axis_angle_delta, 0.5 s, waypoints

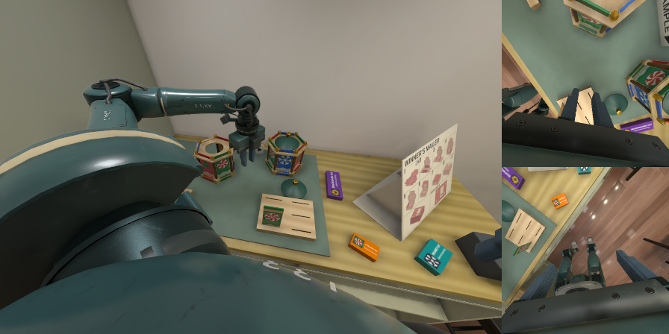R 329 -125 398, 0 0 -100, 0 -100 0, 110. L 368 393 205, 1 1 -100, 100 1 1, 25. Base. Head 48 44. Camera 84 61 593, 48 54 -69, 74 -67 0

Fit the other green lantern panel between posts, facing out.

right position: 0.0 0.0 0.0
left position: -4.1 -16.4 -2.4; rotation: -0.03 0.00 1.00 36.7
base: 0.0 0.0 0.0
